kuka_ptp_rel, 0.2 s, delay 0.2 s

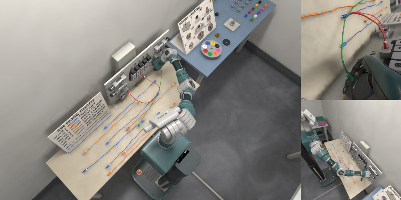R joints 32 48 -9 43 76 -75 -141, 551 -539 83, 49 -26 -83, -5 94 -33, 4, tips 23 33 106, 18 59 108, 7 46 62, -10 43 56, -22 42 51. Torso joints 783. Base. Camera -30 269 1702, 23 -31 -92, -73 -68 4

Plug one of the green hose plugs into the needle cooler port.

PTP_REL {A1 -1.57, A2 0.00, A3 1.00, A4 1.39, A5 0.33, A6 1.35, A7 1.90}
GRIP(11.8)
SET_thumb({thumb_x -2.2, thumb_y -0.9, thumb_z 0.0})
SET_middle({middle_x 0.0, middle_y -0.1, middle_z 3.8})
SET_ring({ring_x 0.0, ring_y -1.0, ring_z 3.1})
SET_little({little_x 0.5, little_y -1.5, little_z 1.6})
SET_base({forward -0.1, left 0.0, turn_left -0.05})
